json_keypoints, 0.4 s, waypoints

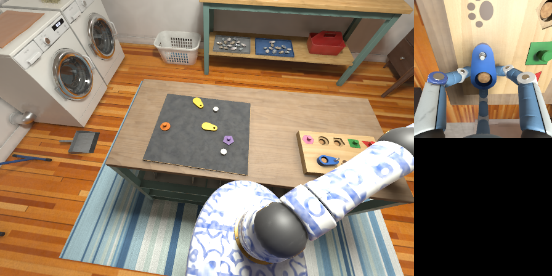R 394 -532 69, 1 3 -100, 86 -51 -1, 42, tips 0 -30 146, 27 16 146, -22 14 145. Base. Camera 8 159 777, 52 6 -85, 12 -99 0
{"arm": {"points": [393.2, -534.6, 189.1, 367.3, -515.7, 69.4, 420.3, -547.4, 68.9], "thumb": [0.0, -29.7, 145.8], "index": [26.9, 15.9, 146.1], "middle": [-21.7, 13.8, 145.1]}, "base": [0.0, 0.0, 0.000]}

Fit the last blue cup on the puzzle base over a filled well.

{"arm": {"points": [392.8, -533.9, 174.5, 373.4, -519.3, 54.7, 413.9, -543.4, 54.5], "thumb": [0.0, -6.1, 135.6], "index": [-3.3, -3.9, 129.1], "middle": [4.0, 0.4, 131.1]}, "base": [0.0, -0.4, 0.000]}
